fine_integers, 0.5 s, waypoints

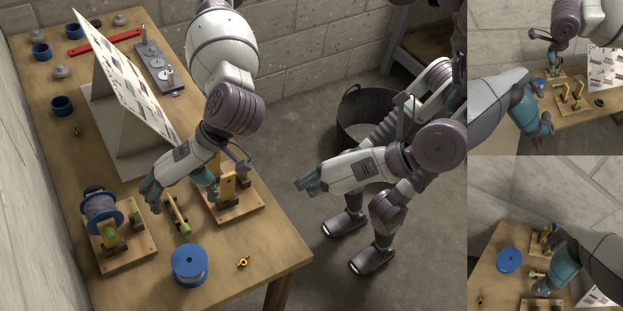R 823 78 165, -6 1 -100, 95 -31 -6, 96, tips 22 -1 153, 30 116 155, 6 116 154. L 571 188 224, 0 -51 -86, -100 -1 0, 24, tips 25 -27 133, 25 -89 135, 9 -54 92. Base. Camera 996 577 933, -32 -56 -76, -89 46 3
82300,7808,16483,-25043,-18187,631,9634,2173,-52,15317,2978,11606,15479,589,11638,15439,57109,18789,22403,19299,-19028,5305,2379,2458,-2728,13310,2478,-8899,13543,895,-5395,9239,0,0,0

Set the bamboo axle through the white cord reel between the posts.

84029,11886,13053,-25760,-18001,-40,9629,2180,-57,15320,2979,11587,15481,618,11702,15438,57900,27672,22239,22067,-21933,432,2396,2462,-2721,13310,2438,-8888,13542,897,-5397,9251,10,-7,-1
